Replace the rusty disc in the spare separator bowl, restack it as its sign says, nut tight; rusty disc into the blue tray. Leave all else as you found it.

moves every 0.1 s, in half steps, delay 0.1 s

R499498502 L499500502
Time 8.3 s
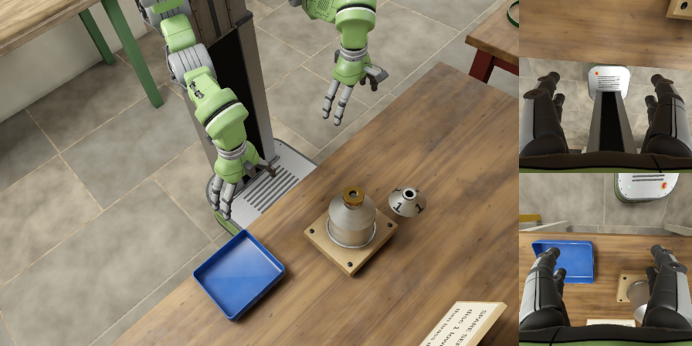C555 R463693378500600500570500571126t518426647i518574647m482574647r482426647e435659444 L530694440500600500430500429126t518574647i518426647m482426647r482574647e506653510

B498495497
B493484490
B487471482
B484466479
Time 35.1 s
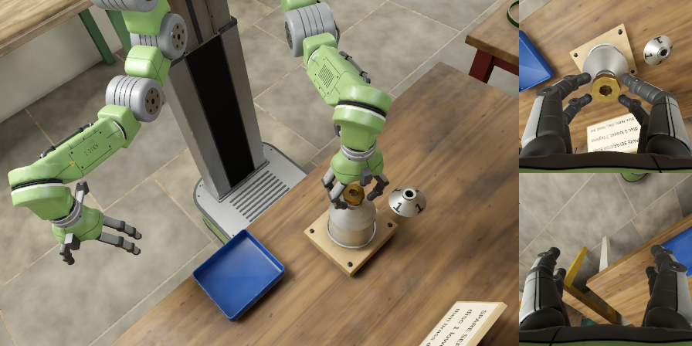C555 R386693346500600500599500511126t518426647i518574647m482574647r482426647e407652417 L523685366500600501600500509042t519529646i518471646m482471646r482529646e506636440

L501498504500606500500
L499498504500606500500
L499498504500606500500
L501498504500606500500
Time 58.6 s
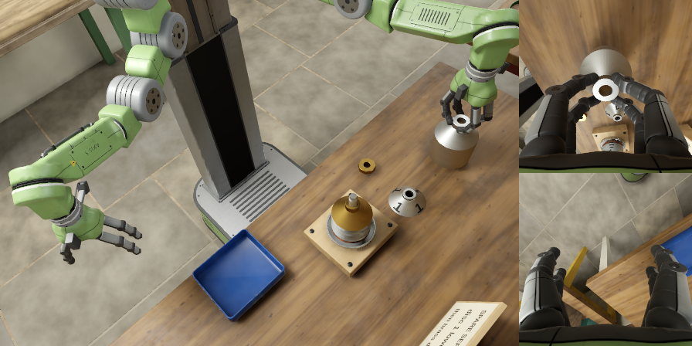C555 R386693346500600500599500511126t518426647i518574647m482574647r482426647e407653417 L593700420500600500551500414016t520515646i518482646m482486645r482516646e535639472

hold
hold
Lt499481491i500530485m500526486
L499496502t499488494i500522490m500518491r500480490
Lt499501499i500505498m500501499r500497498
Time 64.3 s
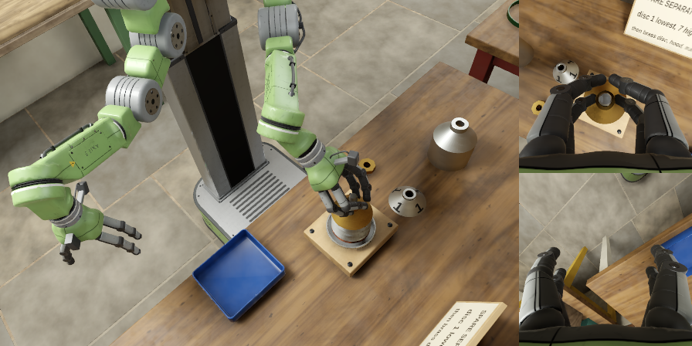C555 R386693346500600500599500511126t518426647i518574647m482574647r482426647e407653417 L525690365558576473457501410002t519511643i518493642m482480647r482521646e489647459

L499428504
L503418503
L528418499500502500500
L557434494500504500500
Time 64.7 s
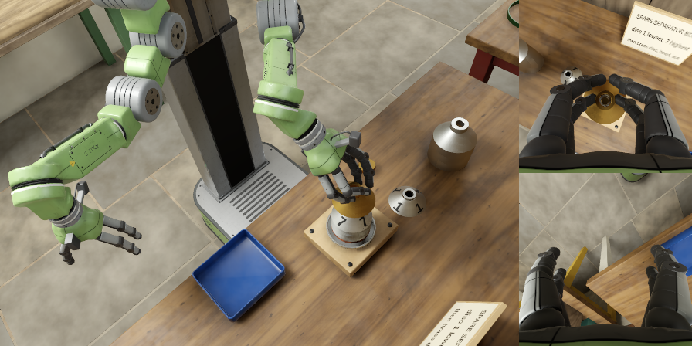C555 R386693346500600500599500511126t518426647i518574647m482574647r482426647e407653417 L528674364558576472457500410002t519511643i518493642m482480646r482521646e490640458

L582472490500504500500
L597510489500506500500
L594546490500506500500
L584566491498508499500
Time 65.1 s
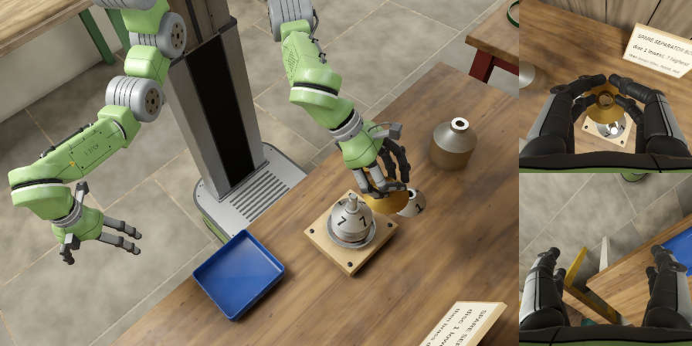C555 R386693346500600500599500511126t518426647i518574647m482574647r482426647e407653417 L546675361557577471453501412002t519512643i518493642m482480646r482521646e498639455

L573580491498508499500
L568584494498508499500
L568586494498508499500
L566588493498508499500
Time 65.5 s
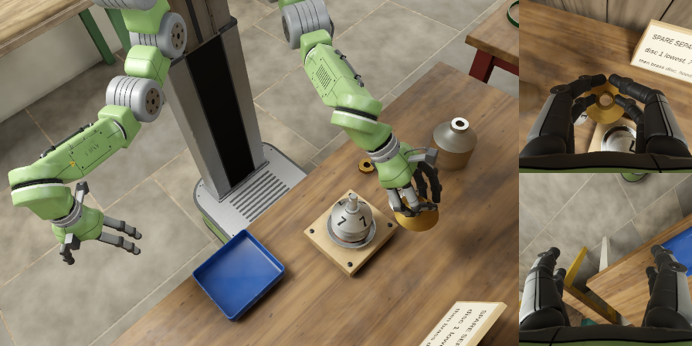C555 R386693346500600500599500511126t518426647i518574647m482574647r482426647e407653417 L562692359556577468449501414002t519512643i518493642m482480646r482521646e506644454

L563590494497506501500
L555590494497506501500e536492474
L537584498498506499500
L519574500498506499500
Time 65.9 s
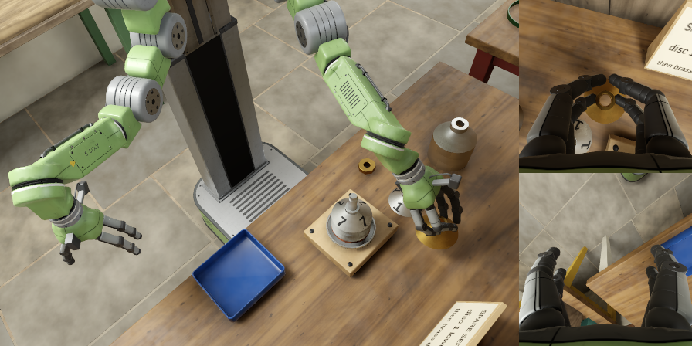C555 R386693346500600500599500511126t518426647i518574647m482574647r482426647e407653417 L574711357554577465445501416002t519512643i518493642m482480646r482521646e513644449

L506554502
L499534504
L496516505
hold
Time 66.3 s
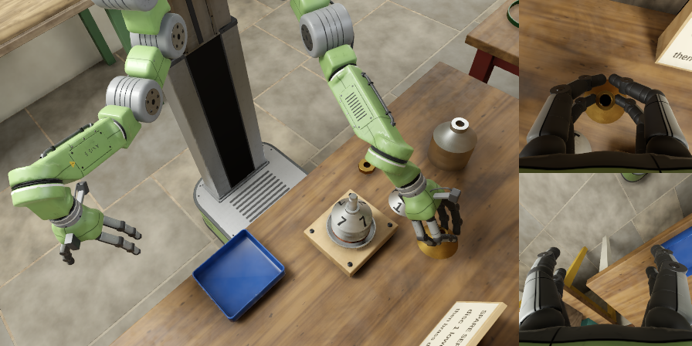C555 R386693346500600500599500511126t518426647i518574647m482574647r482426647e407653417 L575720357554576464444500417002t519512643i518493642m482480646r482521646e515644447

hold
hold
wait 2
L498500506
L496500505
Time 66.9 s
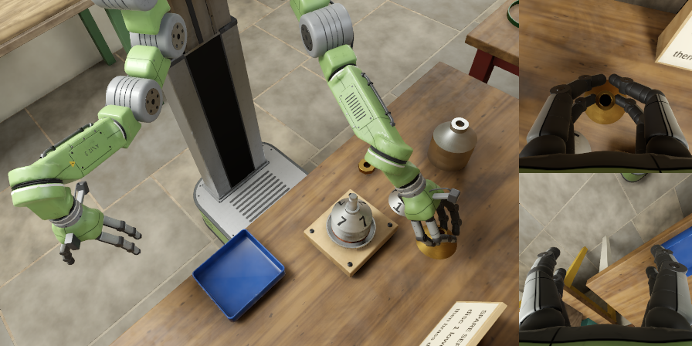C555 R386693346500600500599500511126t518426647i518574647m482574647r482426647e407653417 L574720357553576464444500417002t519512643i518493642m482480646r482521646e515644447

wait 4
L501500504
hold
hold
L501498504i500499500m500513495r500487495
L501496504t500505501i500493502m500507497r500493497
Lt500512503i500485504m500498499r500501499
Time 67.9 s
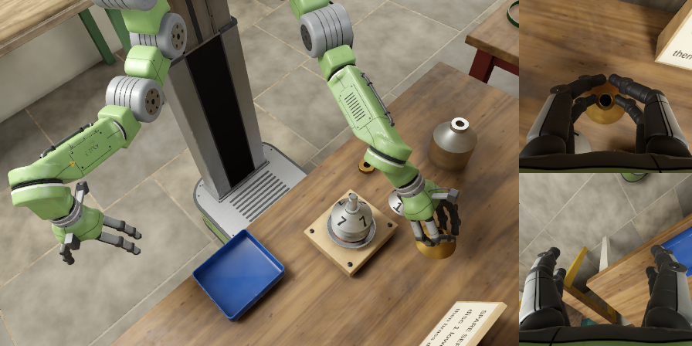C555 R386693346500600500599500511126t518426647i518574647m482574647r482426647e407653417 L574720357553576464444500417003t519512643i518493642m482480646r482521646e514644447

L499496504500500500500t500514504i500482505m500493501r500506501
L499496504i500486503m500493501r500506501
L499494504t500505501m500494501r500505501
L499476504m500498500r500502500
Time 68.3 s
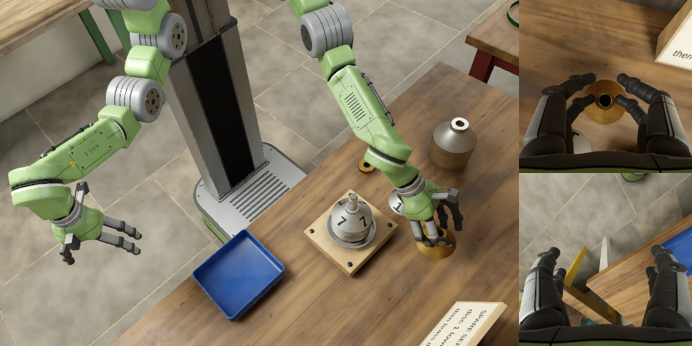C555 R386693346500600500599500511126t518426647i518574647m482574647r482426647e407653417 L574719357553577464444500417034t519526647i518475646m482474647r482526647e514644447

L496454505500498500500
L481430506500496500500
L463416510500494500500
L447412511500494500500
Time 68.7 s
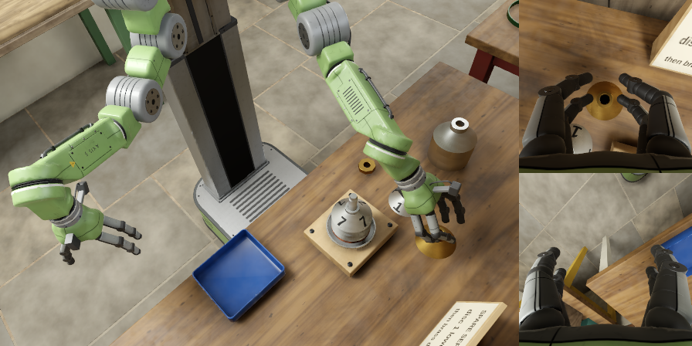C555 R386693346500600500599500511126t518426647i518574647m482574647r482426647e407653417 L571709357554577465445500416037t519527647i518473647m482473647r482527646e510644452

L436418514500494500500
L430420514500492500500
L430420514500492500500
L430420512502492501500
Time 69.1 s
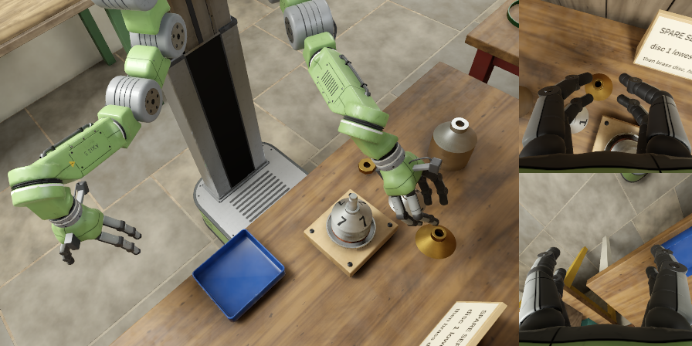C555 R386693346500600500599500511126t518426647i518574647m482574647r482426647e407653417 L558691360556576467449499414037t519527647i518473647m482473647r482527646e503643456

L428426513502492501500
L421436515500492500500
L411454518501494498500
L409480517503494499500
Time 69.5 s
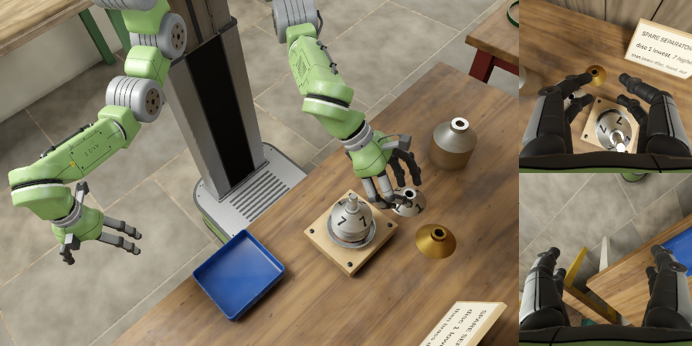C555 R386693346500600500599500511126t518426647i518574647m482574647r482426647e407653417 L541677362557576470454499411037t519527647i518473647m482473647r482527646e495640458

L414510515502492501500
L439538511
L466556507500496500500
L487568506
